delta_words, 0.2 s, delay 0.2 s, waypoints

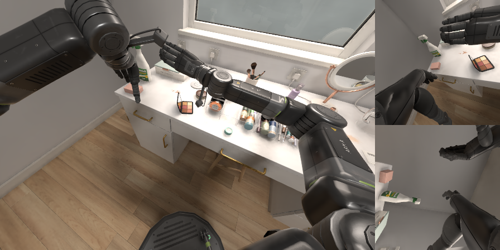R -18 239 556, -19 15 97, -92 -38 -12, 96, tips 15 -36 106, 21 130 107, 4 131 108, -13 131 104, -30 123 86. L -160 256 369, 0 100 0, 29 0 -96, 96, tips 15 12 123, 21 -106 124, 4 -106 125, -13 -107 122, -28 -104 102. Camera 506, 4 76 64, 100 -5 0

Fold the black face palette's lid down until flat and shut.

R left 2 down 7 away 2 tipnear 3 cw 1 tipleft 1i500500500r500500501l499501498 L right 0 tipaway 0
